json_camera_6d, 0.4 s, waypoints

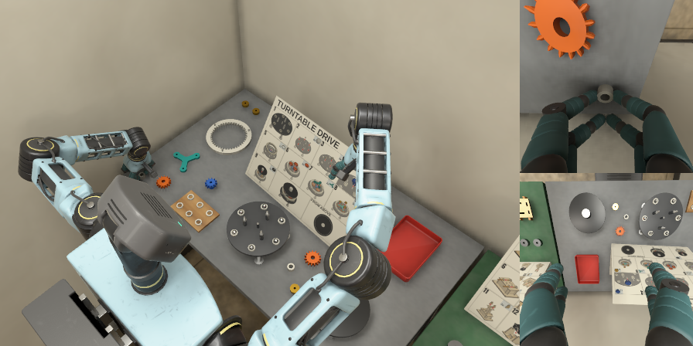R 233 30 1146, 4 62 79, -71 -54 45, 112, tips 19 -66 131, 19 66 131, -19 66 131, -19 -66 131. L -414 -7 1658, -20 39 90, -70 58 -42, 16, tips 18 15 131, 19 -18 131, -19 -9 128, -19 7 128. Base. Camera 1310, -4 -61 -79
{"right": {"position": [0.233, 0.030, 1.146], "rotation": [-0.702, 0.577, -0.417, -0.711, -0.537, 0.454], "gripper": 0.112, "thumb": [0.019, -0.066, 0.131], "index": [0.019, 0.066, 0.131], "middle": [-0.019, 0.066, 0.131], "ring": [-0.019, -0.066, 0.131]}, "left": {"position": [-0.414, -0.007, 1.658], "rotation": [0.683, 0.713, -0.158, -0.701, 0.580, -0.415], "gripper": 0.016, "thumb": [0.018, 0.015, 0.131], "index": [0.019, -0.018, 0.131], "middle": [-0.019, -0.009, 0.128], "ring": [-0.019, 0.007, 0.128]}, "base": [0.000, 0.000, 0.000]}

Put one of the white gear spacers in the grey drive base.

{"right": {"position": [0.233, 0.029, 1.146], "rotation": [-0.702, 0.577, -0.417, -0.711, -0.538, 0.453], "gripper": 0.112, "thumb": [0.019, -0.066, 0.131], "index": [0.019, 0.066, 0.131], "middle": [-0.019, 0.066, 0.131], "ring": [-0.019, -0.066, 0.131]}, "left": {"position": [-0.414, -0.017, 1.646], "rotation": [0.683, 0.713, -0.158, -0.701, 0.580, -0.415], "gripper": 0.001, "thumb": [0.018, 0.011, 0.130], "index": [0.019, -0.011, 0.129], "middle": [-0.019, -0.010, 0.128], "ring": [-0.019, 0.009, 0.129]}, "base": [0.000, 0.000, 0.000]}
